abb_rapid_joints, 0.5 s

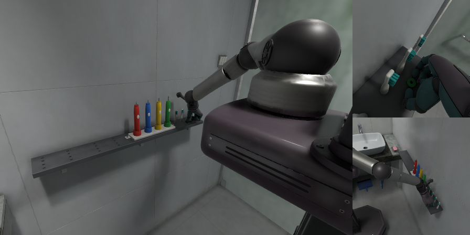R joints 54 91 46 65 59 -47 -52, 619 -372 -1, 26 3 -97, 12 -99 0, 17, tips 17 24 107, 17 69 108, 6 44 74, -10 40 66, -22 39 59. Torso joints 929. Base. Camera -24 394 415, 66 -66 -37, -69 -72 6
MoveAbsJ [53.9,90.8,45.9,64.7,58.5,-47.2,-52.0], vmax, fine, tool0;
g_MoveTo 17.3;
Set_thumb [16.8,24.1,106.8];
Set_index [16.9,69.1,107.8];
Set_middle [6.5,43.7,74.3];
Set_ring [-10.3,40.3,66.1];
Set_little [-21.8,38.6,59.5];
Set_torso [928.5];
Set_base [0.0,0.0,0.0];

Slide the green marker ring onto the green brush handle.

MoveAbsJ [53.6,91.3,45.6,64.2,58.2,-46.9,-51.8], vmax, fine, tool0;
g_MoveTo 9.5;
Set_thumb [17.9,29.2,106.5];
Set_index [18.0,64.0,107.8];
Set_middle [6.5,43.7,74.4];
Set_ring [-10.4,40.1,65.5];
Set_little [-21.3,38.8,58.9];
Set_base [0.0,0.1,0.0];
